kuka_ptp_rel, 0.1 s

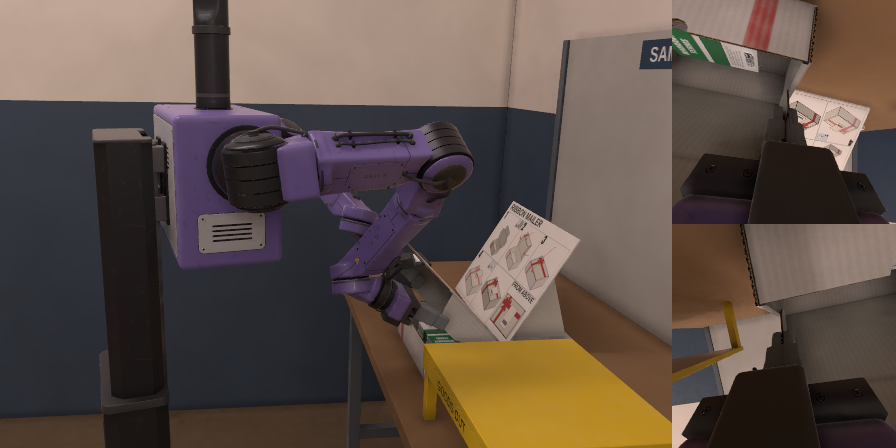R joints 98 7 37 116 -9 111 115, 479 -107 121, 86 -23 -45, 26 96 2, 2. L joints 88 42 61 114 6 61 78, 542 106 130, 69 -17 -71, 22 98 -2, 5. Torso joints 826. Base. Camera -151 -1120 603, 36 90 -24, 93 -36 2

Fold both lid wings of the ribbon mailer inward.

R: PTP_REL {A1 -0.24, A2 -0.41, A3 -0.28, A4 -0.30, A5 -0.36, A6 0.69, A7 0.21}
R: GRIP(0.2)
L: PTP_REL {A1 -0.24, A2 -0.22, A3 -0.15, A4 0.02, A5 -1.08, A6 0.52, A7 0.39}
L: GRIP(0.2)
